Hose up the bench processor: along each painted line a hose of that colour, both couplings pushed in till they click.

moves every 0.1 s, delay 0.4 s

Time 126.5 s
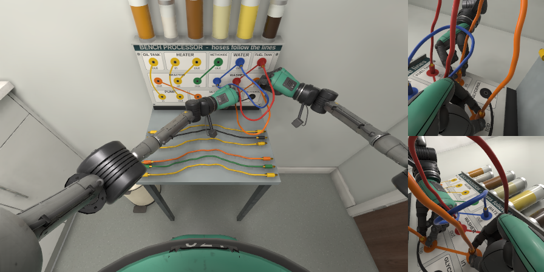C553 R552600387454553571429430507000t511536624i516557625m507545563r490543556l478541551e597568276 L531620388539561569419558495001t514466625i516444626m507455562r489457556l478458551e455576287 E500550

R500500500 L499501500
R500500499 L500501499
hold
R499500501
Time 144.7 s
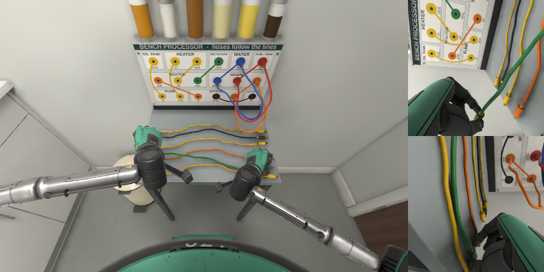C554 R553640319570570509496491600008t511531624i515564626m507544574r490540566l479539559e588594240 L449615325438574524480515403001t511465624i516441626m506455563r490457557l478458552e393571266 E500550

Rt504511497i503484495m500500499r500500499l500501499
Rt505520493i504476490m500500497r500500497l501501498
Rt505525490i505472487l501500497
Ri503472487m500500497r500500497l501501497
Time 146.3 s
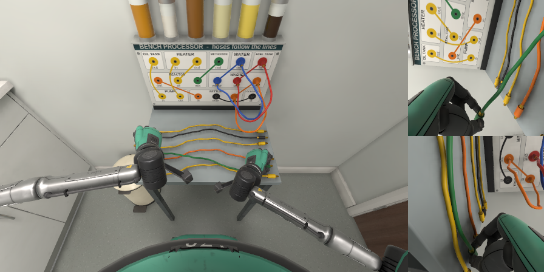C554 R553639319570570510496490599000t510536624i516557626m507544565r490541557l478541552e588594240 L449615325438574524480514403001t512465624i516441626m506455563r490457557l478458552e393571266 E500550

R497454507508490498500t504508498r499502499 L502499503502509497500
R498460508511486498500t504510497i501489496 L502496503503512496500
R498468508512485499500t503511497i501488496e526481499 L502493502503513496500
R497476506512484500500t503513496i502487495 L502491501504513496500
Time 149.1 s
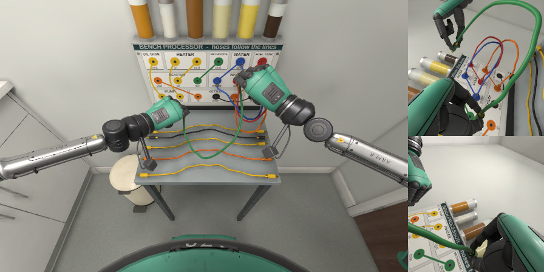C554 R520570350466542584428431505001t508534624i517556626m507545563r490543556l478542551e614563253 L483602351528566570418554482001t511464624i516442626m506455562r490457556l478458551e386563264 E500550

R499512548496497496500i502482493 L500510541501503499500e531514520
R500510540498498497500i500485494 L499508535e527511517
R500508529t509518494 L499507526
R500504516 L500503515
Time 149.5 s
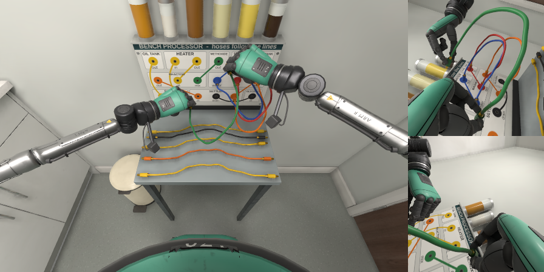C554 R517572366461555574420440503000t506536623i519555626m507545563r490543556l478542551e604566268 L486604365538563568418557493001t511464624i516442625m506455562r490457556l478458551e397570271 E500550

Rt510514496i499486495 Lt505487496i502512496
Rt509509498i498491497 L500499500t504491498i501507498
Rt509507499i499492497 Lm500500501
Rt507508498i501490496 Ll500500501
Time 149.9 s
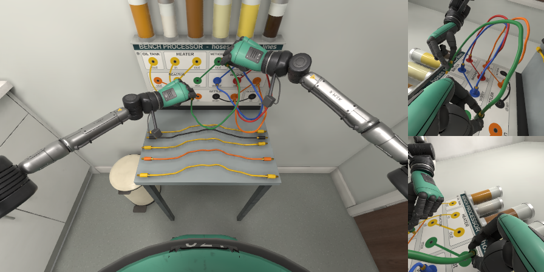C554 R517576381461558571418443502000t505537623i519555626m507545563r490543556l478542551e595569276 L486608378540562567419558495001t511464624i516442625m506455562r490457556l478458551e405573276 E500550

Rm500500501 Lt503490497
Rt503510497
hold
hold
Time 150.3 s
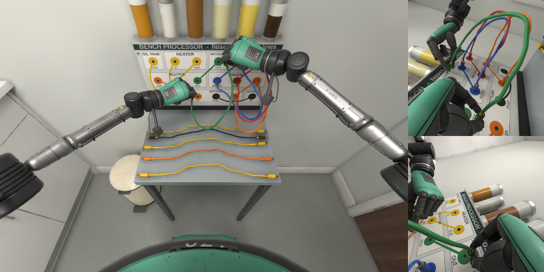C554 R517576382461558572418443502002t510535624i517557626m507545563r490543556l478542551e595569276 L486608379540562567419558495001t512465625i516442626m506455563r490457556l478458551e406573277 E500550

hold
hold
hold
hold
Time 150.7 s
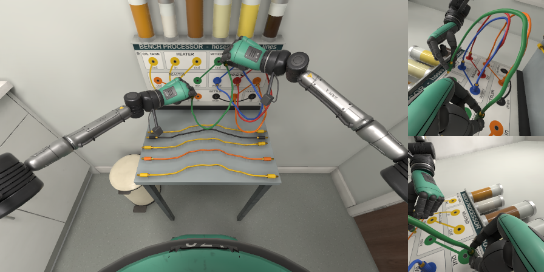C554 R517576382461558572418443502002t509534624i517557626m507545564r490543556l478542551e595569276 L486608379540562567419558495001t512465625i516442626m506455563r490457556l478458551e405573277 E500550

hold
R496503499 L504499492
R492508498499500500500 L508499485500500501500
R490511498 L511499480
R491509498 L510499482
R494506499500500499500 L506500488
L503500495
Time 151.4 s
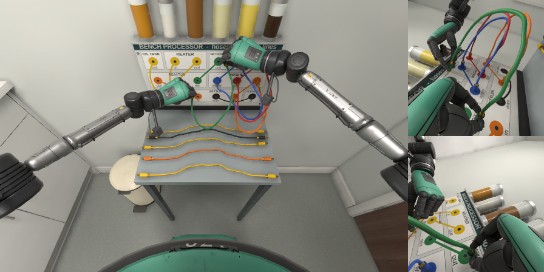C554 R516577382461558572418443502002t509534624i517556626m507545564r490543556l478542551e594569276 L487608377540562567419558495001t512465625i516442626m506455563r490457556l478458551e404573275 E500550

L500499499
hold
hold
hold
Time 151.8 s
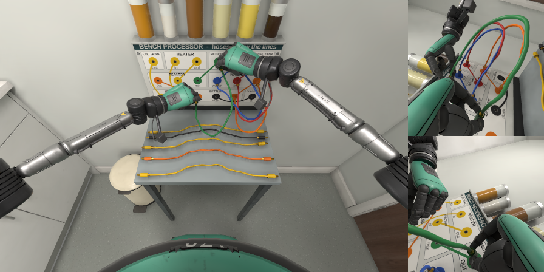C554 R513580381462559571418443503002t509534624i517556626m507545564r490543556l478542551e593570277 L490608371539562568418557495001t512465625i516442626m506455563r490457556l478458551e402573274 E500550

R499500501498503500500 L500492510
R497500503496506500500 L501485519500499500500
R497499504495507500500 L501482525t502489497i502509497
R497499504495507501500 L501487522t502490497i502508497
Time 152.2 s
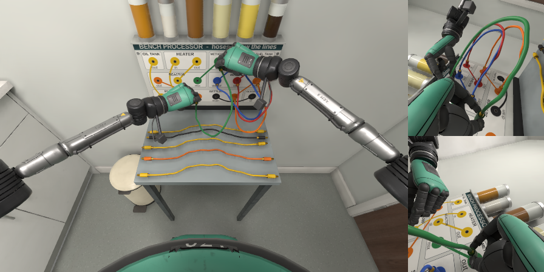C554 R513580381462559571418443503002t509534624i517556626m507545564r490543556l478542551e593570276 L490607371539562567418557495001t512465625i516442626m506455563r490457556l478458551e402573274 E500550

R498498503495507500500 L501490520i501508497r500500501
R497498502496507500500 L501493516
Rt504511497i501489497 L500496510
R499499499498502501500i501490497
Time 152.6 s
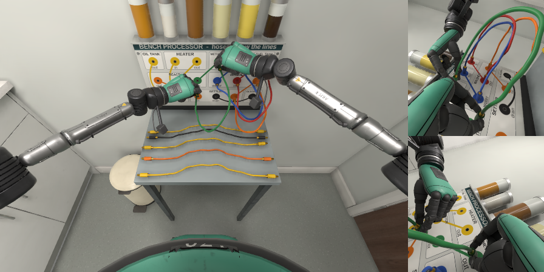C554 R512581383468564570418444514002t509534624i517556626m507545564r490543556l478542551e595564279 L491602379539562568418557494001t512465625i517442626m506455563r490457556l478458551e405569279 E500550

hold
hold
Rr500500501
hold
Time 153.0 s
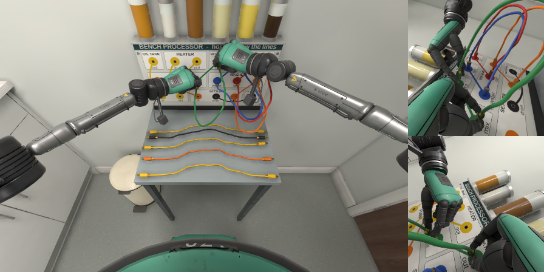C554 R512581383473566570420445522002t509534624i517556626m507545564r490543556l478542551e597558281 L491600384539562568418557494001t511465625i516442625m506455563r490457557l478458552e407568282 E500550

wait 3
R501501501 L501500500499497500500
L502500500497496500500
R501501503 L502500501498497500500
R500500504 L501499504
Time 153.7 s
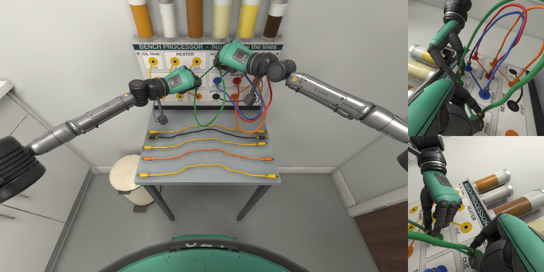C554 R512581383473567569420444522002t509534624i517556626m507545564r490543557l478542551e597558281 L491600384539562568418557494001t511465625i516442625m506455563r490457557l478458552e407568282 E500550

R500500505 L500499505
R500500505 L500499505
L500500503
R500499501i501490496
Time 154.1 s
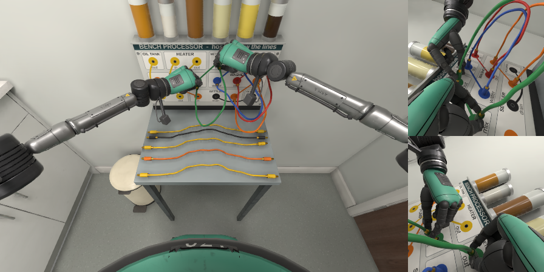C554 R512581385473567569420444522002t509534624i517556626m507545564r490543557l478542551e596559281 L491600385536564568419557490001t511465625i516442625m506455563r490457557l478458552e407567283 E500550

Rt504514497i501488496r500500499 Lt503488497
Rt504511498i501491497 Lt503487496i502510497r500500499
Rt504512497i501490497 Lt503485495i502512496
Rt504514496i502488496m500500499 Lt503483494i502513495l500500499
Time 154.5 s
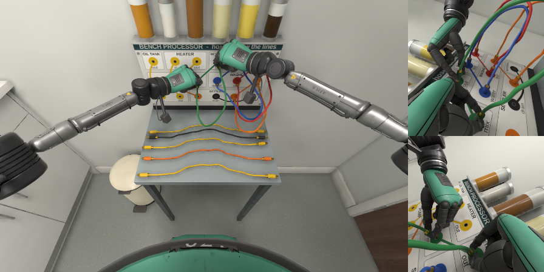C554 R512581386473567569420444522002t509534624i517556626m507545564r490543557l478542551e596559282 L491600386536564568419557490001t512465625i516442625m506455563r490457557l478458552e408567284 E500550

R500500502t504518494i502484494 L500500501t502485495i501512496m500500499
R500500504t505522492i503479491 L500500503t503483494i502514495
R500500505t505524491i503477490 L499500505t503481493i503516494
R500501508t506526490i504476489 L499500508t503478492i503519493
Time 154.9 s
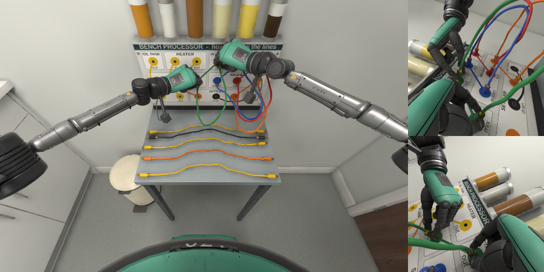C554 R512581385473567569420444522002t509534624i517556626m507545564r490543556l478542551e596559282 L491600386536564568419557490001t512465624i516442625m506455563r490457556l478458551e408567284 E500550

R501501510t506525490 L499500509t503477491i503521491
R501502511i504478490 L499501511t504476490i504522490
R501501511 L498502510
L499502509i502521491
